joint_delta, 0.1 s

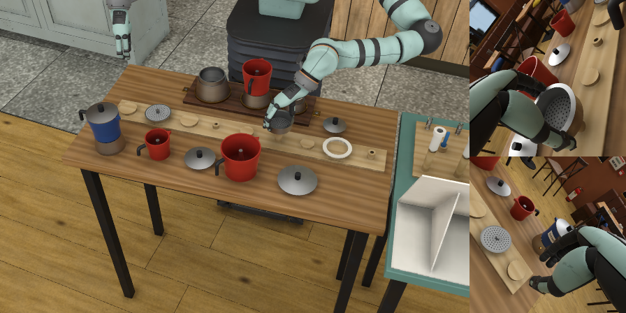R joints 34 98 -28 124 91 -58 49, 457 -336 972, 0 0 -100, 97 25 0, 24, tips 13 21 104, 18 57 105, 4 58 105. L joints 55 55 -52 111 70 -63 43, 517 115 878, 6 -7 -100, -76 64 -9, 69, tips 13 0 105, 18 -83 106, 3 -79 106. Torso joints 226. Base. Camera 1501 292 1788, -66 -20 -73, -28 96 -1

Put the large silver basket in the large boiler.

R500500500500500501500501t500500500i500500500m500500500 L545511507518551458530484t500487501i499510502m500504500 B500500500
